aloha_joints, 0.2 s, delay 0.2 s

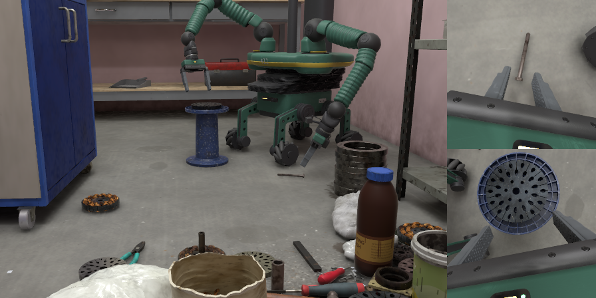R joints 40 52 42 104 -13 36 -85, 500 -153 354, 3 41 -91, 100 -8 0, 110. L joints 94 96 32 95 -51 19 -89, 300 401 70, 30 -36 -88, -77 -64 0, 41. Torso joints 129. Base. Camera 1619 1761 569, -54 -81 -23, -83 55 0
[1.648, 1.678, 0.556, 1.659, -0.883, 0.329, -1.561, 0.37, 0.700, 0.903, 0.729, 1.820, -0.226, 0.625, -1.488, 1.00, 0.129, 0.000, 0.000, 0.000]

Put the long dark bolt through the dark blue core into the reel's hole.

[1.640, 1.799, 0.559, 1.524, -0.890, 0.350, -1.620, 0.32, 0.700, 0.903, 0.729, 1.819, -0.226, 0.625, -1.488, 1.00, 0.129, 0.000, 0.000, 0.000]
